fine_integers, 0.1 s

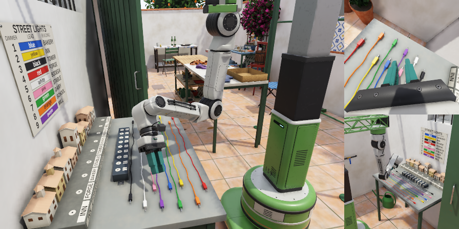R 655 297 90, -14 62 -77, 76 57 32, 21. Base. Camera 681 929 562, -12 -92 -38, -99 15 -3
65505,29708,9019,-10557,-24051,-7593,2131,0,0,0

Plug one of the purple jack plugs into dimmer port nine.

65625,30002,8205,-12582,-21718,-7932,2131,16,21,1
